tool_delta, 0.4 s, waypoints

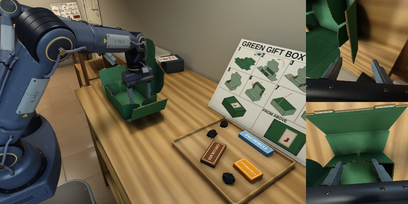R -75 395 695, 2 100 1, -87 2 -50, 64. L -235 347 1021, 64 72 -26, -29 55 79, 65. Base. Camera 478, -3 52 86, 100 6 0

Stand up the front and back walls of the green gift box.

R500501514498500501501 L499530497498495484500 B500500500
